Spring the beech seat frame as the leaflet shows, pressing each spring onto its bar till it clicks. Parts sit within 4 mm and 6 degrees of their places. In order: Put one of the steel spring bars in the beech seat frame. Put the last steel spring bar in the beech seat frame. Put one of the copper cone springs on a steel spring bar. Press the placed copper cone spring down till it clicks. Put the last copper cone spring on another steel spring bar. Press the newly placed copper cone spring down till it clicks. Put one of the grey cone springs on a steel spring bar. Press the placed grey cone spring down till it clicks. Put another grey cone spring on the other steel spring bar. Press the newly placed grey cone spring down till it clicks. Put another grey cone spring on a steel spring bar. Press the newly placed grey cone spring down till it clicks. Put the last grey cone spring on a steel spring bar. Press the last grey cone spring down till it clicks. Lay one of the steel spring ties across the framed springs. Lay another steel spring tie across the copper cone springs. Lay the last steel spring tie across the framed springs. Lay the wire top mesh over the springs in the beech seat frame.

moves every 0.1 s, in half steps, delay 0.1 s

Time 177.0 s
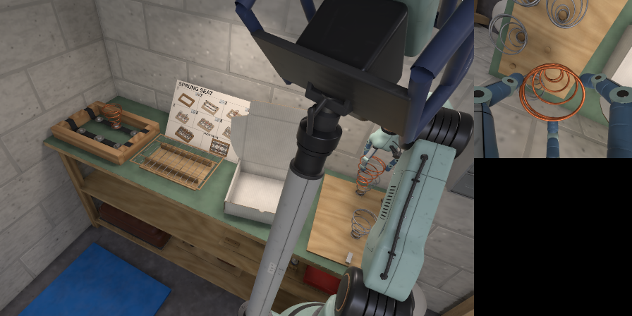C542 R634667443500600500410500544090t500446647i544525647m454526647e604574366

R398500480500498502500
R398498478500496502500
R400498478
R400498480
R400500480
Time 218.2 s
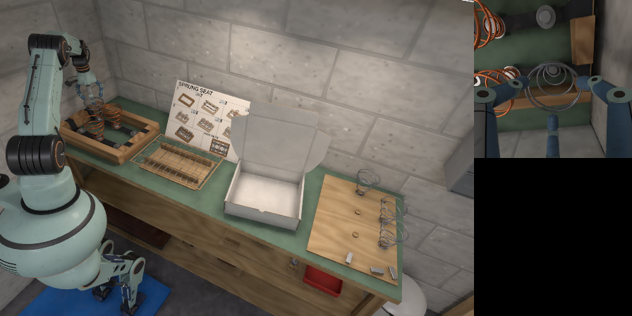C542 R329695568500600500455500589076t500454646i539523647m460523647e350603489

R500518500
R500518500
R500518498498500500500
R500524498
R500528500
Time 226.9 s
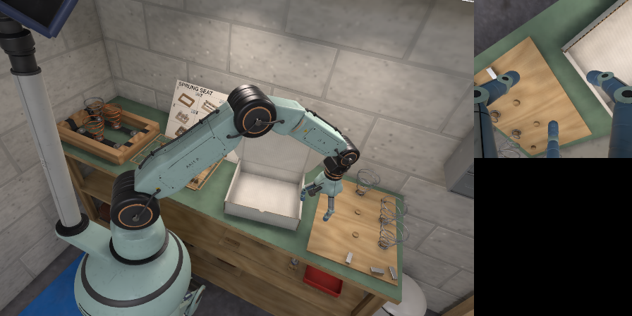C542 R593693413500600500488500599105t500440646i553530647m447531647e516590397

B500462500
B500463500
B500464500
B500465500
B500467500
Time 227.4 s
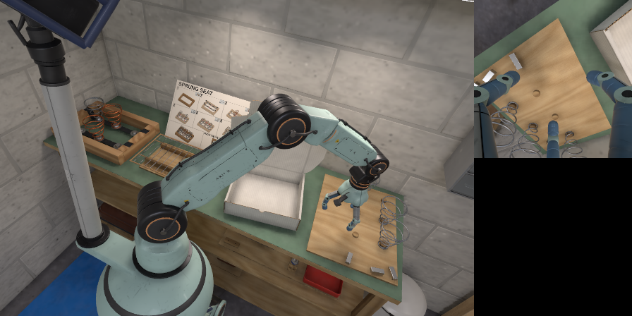C542 R613693404500600500488500599105t500440646i553530647m447531647e539590387

B500469499
B500470499
B500471500
B501473500
B501475500
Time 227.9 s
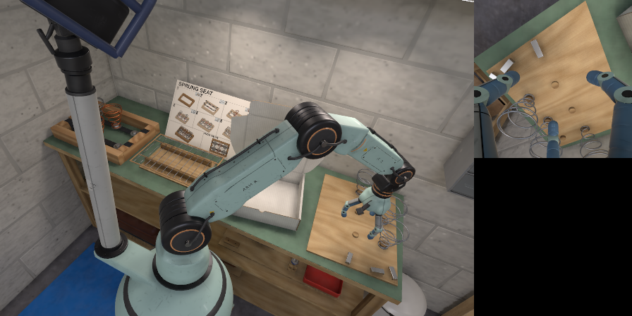C542 R627693397500600500488500599105t500440646i553530647m447531647e551590381

B500477500
B500479500
B500481500
B500483500
B500485500
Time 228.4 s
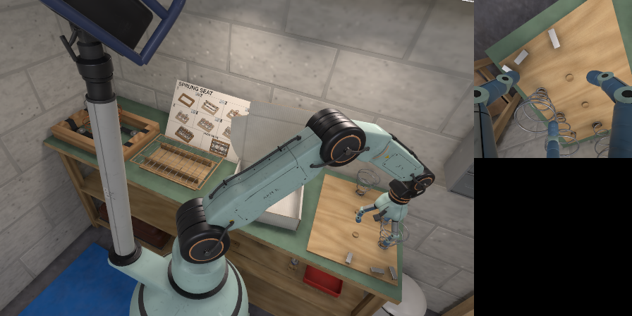C542 R638693392500600500488500599105t500440646i553530647m447531647e562590376

B500488500
B500490500
B500492499
B500495499
B500497500
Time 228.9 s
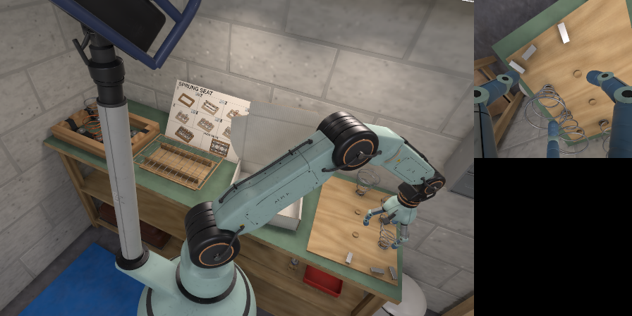C542 R643693390500600500489500599105t500440646i553530647m447531647e568590373

hold
hold
hold
R515500508
R534498515
R555500525
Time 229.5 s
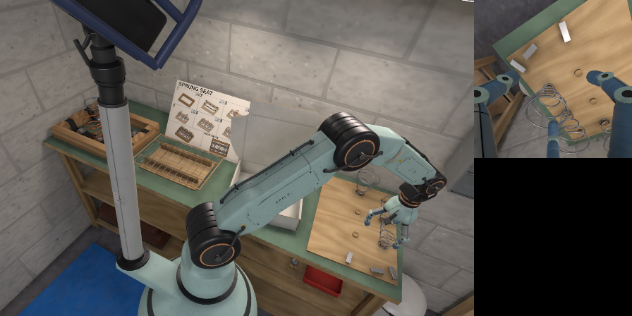C542 R644693390500600500489500599105t500440646i553530647m447531647e569591373

R564498530
R555500527
R538500518
R519500509
hold
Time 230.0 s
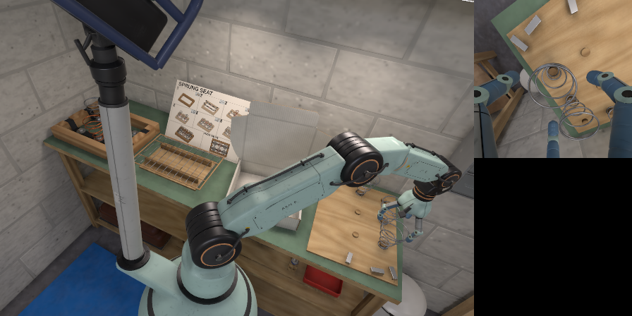C542 R658693397499600499488500599105t500440646i553530647m447531647e578606375

hold
hold
R500510502
R501522504
R501532504502500498500
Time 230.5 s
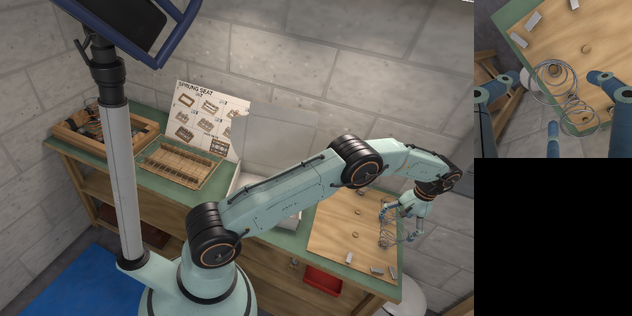C542 R659693397500600500488500599105t500440646i553530647m447531647e578607375

R502536502
R500534500
R500526500
R500512500
hold
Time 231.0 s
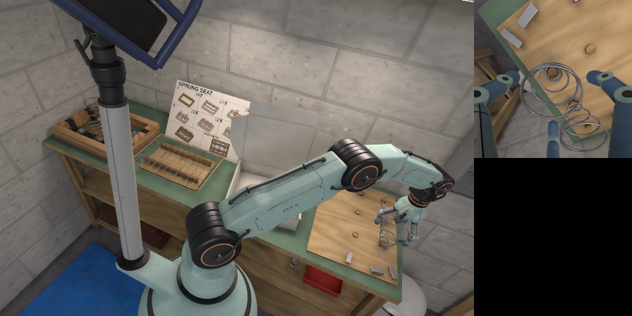C542 R659702398500600501489499599105t500440646i553530647m447531647e580610376

hold
hold
R502500498t500505500i495497500m505497500
Rt500501500i498499500m502499500
Rt500503500i496497500m505497500
Rt500508500i496498500m504497500
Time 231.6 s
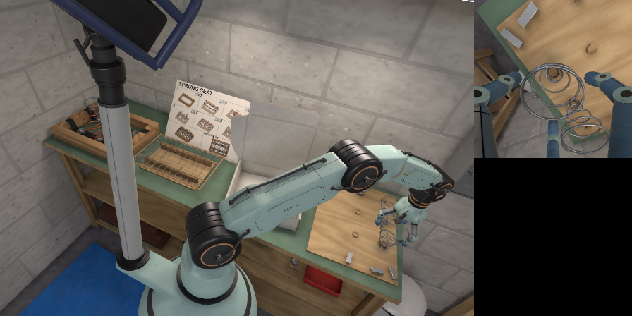C542 R659702398500600501489499599100t500442646i550529647m450529647e580611376

Rm504497500
Rt500502500i496498500m504497500
Rt500495500i496498500m504498500
Rt500498500
Rt500501500i496498500m504498500
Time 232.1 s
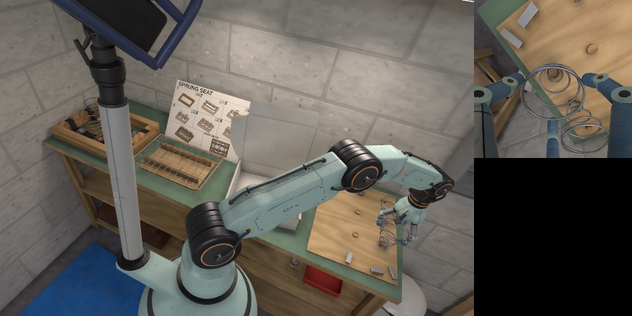C542 R659702398500600501489499599091t500445647i546527647m455526647e580611376

Rt500504500i495497500m505498500
R500498500t500504500m505497500
R500484500
R494468501
R468460509
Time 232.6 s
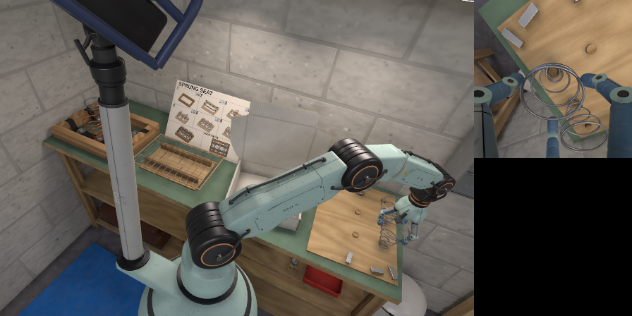C542 R659699398501600501489499599089t500446647i545526647m456525647e579608376

R440462521
R418468530
R408472532
R404472533
R402472533
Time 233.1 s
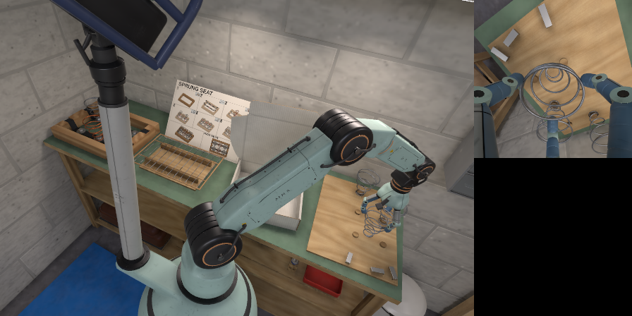C542 R640691404501600501489499599089t500446647i545526647m456525647e567592378

R402472533
R401472535
R401472535
R404474533
R404474533
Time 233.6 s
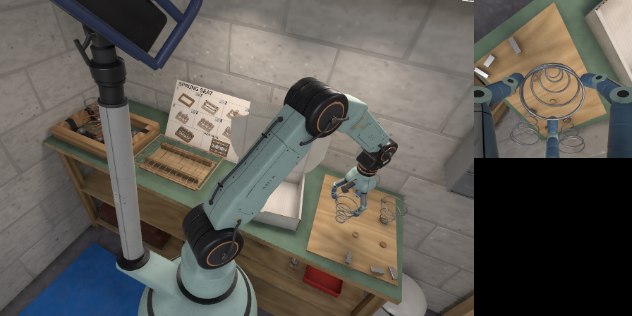C542 R613684413501600501489499599089t500446647i545526647m456525647e549575381

R403474535
R403472535
R404472533
R404474533
R403474535
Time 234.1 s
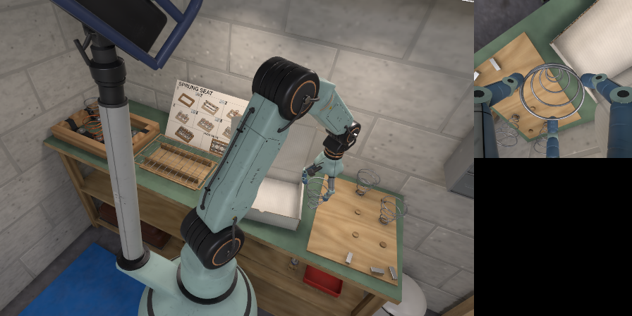C542 R586677422501600501489500599089t500446647i545526647m456525647e531565379

R403474535
R403474535
R403478537m505499500
R403480539
R405482540
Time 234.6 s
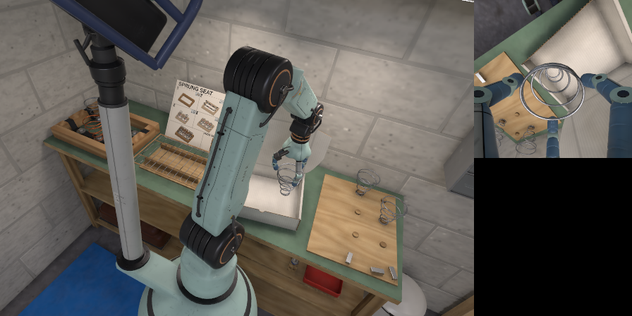C542 R557670432501600500489500599089t500446647i545526647m456525647e514558374

R402484541
R402486541
R402488543
R404490546
R404492546
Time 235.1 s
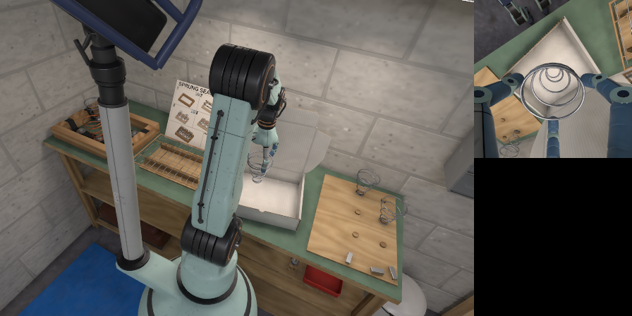C542 R532667442501600500489500599089t500446647i545526647m456526647e509557372

R401494547
R403496548
R403500548i495498500m504497500
R403500550
R403500550502500500500
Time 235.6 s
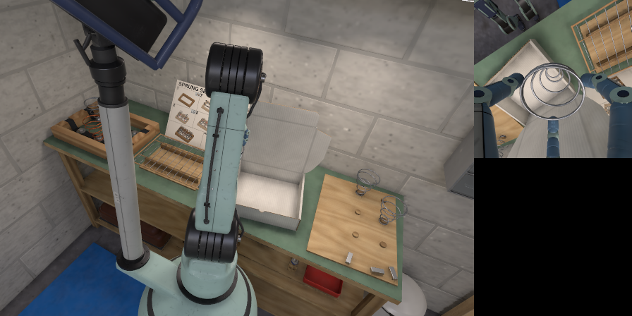C542 R506666454501600500489500599089t500446647i545526647m456525647e505558378

R403500550
R403500550
R405500548
R403502548
R403502548
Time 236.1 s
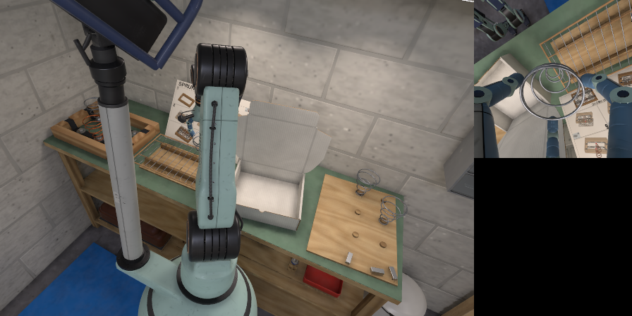C542 R480666466501600500489500599089t500446647i545526647m456525647e498563389

R404500546
R404500546
R403500548
R406500546
R408500544
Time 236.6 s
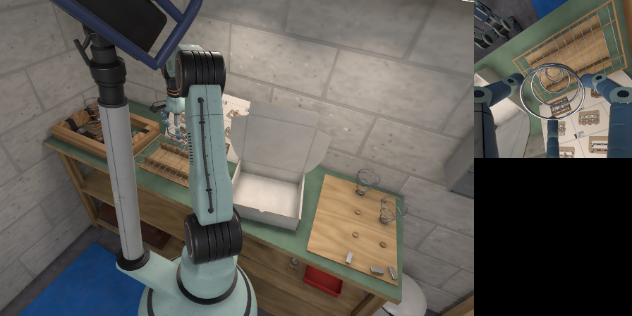C542 R453666478501600500489500599089t500446647i545526647m456525647e486572402

R417502540
R439502529
R460500520
R480498509
hold
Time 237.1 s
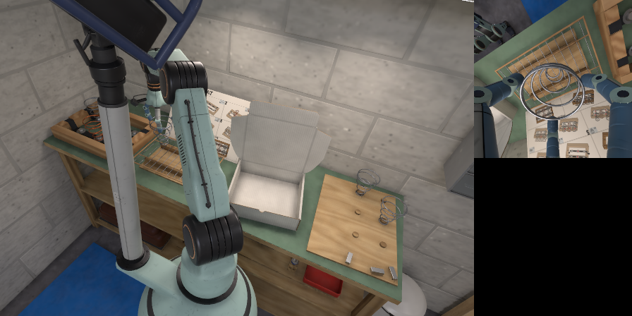C542 R436666486501600500489500599089t500446647i545526647m456525647e475582411

hold
hold
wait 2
B500501500
B500504500
B500507500
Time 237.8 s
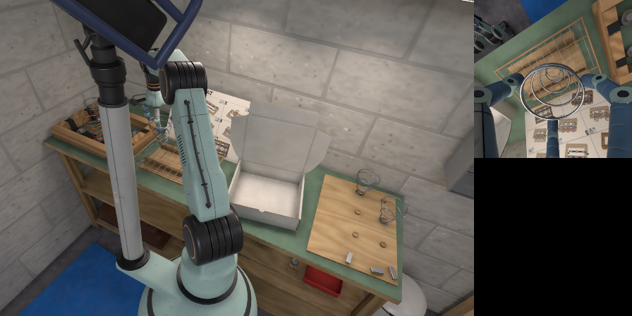C542 R435666486500600500489500599089t500446647i545526647m456525647e474583411

B500510500
B500513500
B500515500
B500517500
B500520500
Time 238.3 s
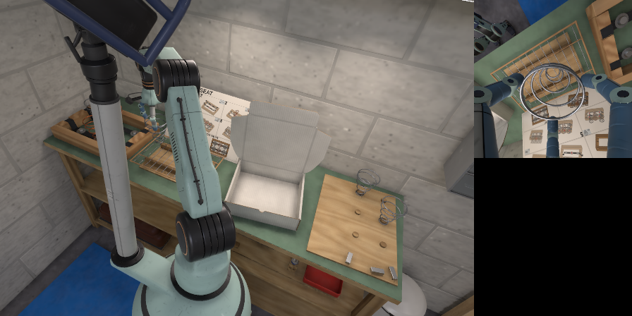C542 R430666489500600500489500599089t500446647i545526647m456525647e469583414

B500523500
B500526500
B500528501
B499529501
B499531500
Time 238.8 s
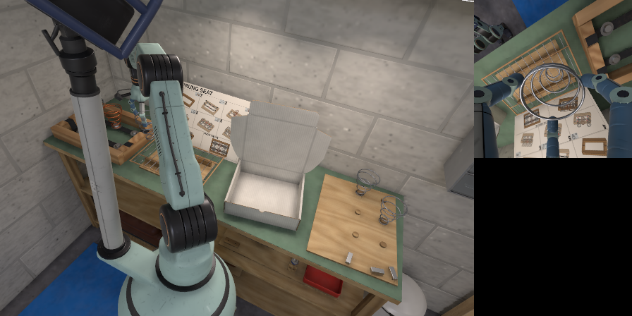C542 R418666494500600500489500599089t500446647i545526647m456525647e457583419

B500532500
B500535500
B500536500
B500536500
B500538501
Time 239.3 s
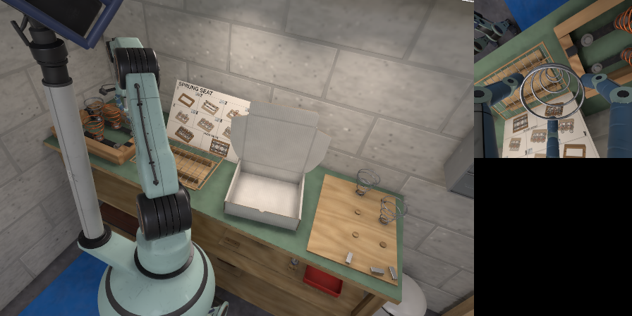C542 R401666502500600500488500599089t500446647i545526647m456525647e441583427

B500539501
B500539500
B500539500
B500540500
B499539500
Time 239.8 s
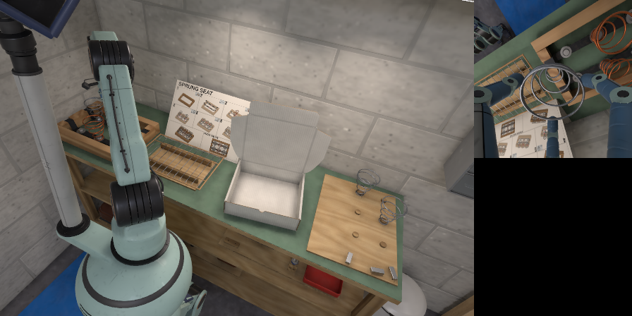C542 R382666510500600500488500599089t500446647i545526647m456525647e421583436

B499539500
B500539500
B500538501
B500537501
B500536500
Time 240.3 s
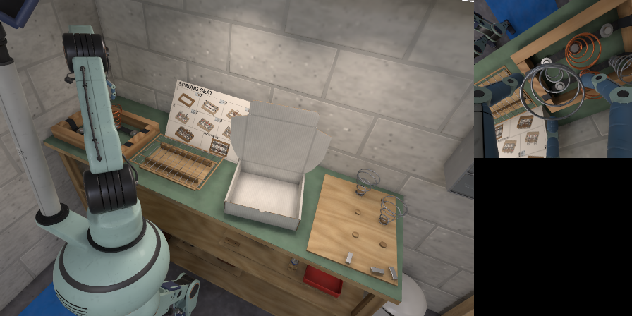C542 R362666519500600500488500599089t500446647i545526647m456525647e402583444

B500535500
B500534500
B500532500
B500529500
B499528500
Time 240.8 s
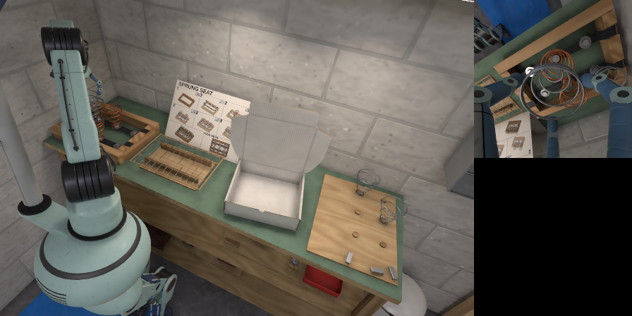C542 R345666527500600500488500599089t500446647i545526647m456525647e385583452

B499526500
Rm505499499 B500523501
B500521501
B500519500
B500517500
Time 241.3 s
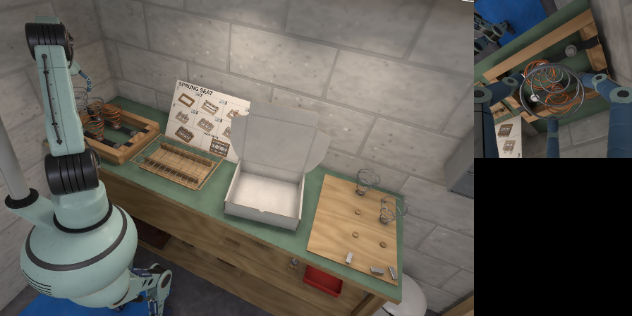C542 R332666533500600500488500599089t500446647i545526647m456526646e370583458

R500500500 B500514500
B500511500
B500508500
B500505500
hold
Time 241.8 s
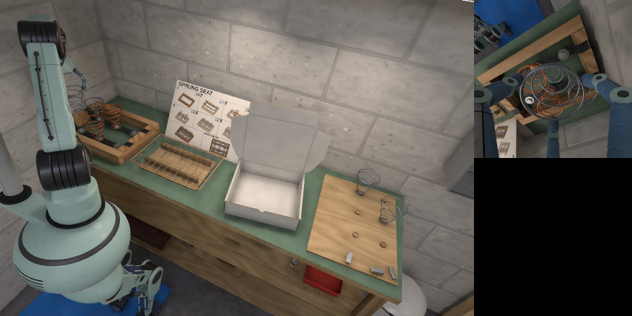C542 R326666535500600500488500599089t500446647i545526647m456526646e365583461

hold
hold
R496512501
R489528504
R484548510m504497500
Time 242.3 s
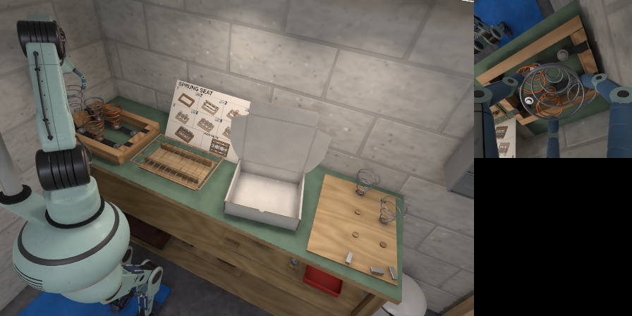C542 R325667536500600500488500599089t500446647i545526647m456526646e365583461

R480562513
R475574514
R473578514
R476574512500500502500
R480564511
